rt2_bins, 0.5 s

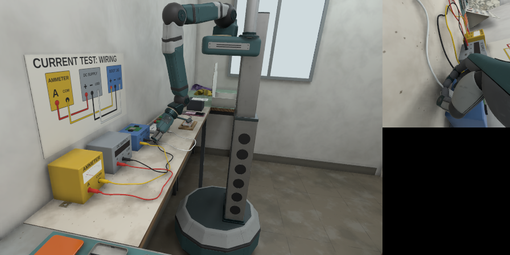R 315 354 4, 48 3 -88, 7 99 7, 0, tips 18 36 106, 19 50 108, 7 44 68. Base. Camera 7 1261 412, 15 -93 -33, -98 -17 4

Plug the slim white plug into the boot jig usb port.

0 132 128 129 128 128 125 255 128 128 128 128 128 128 128 128 128 128 128 128
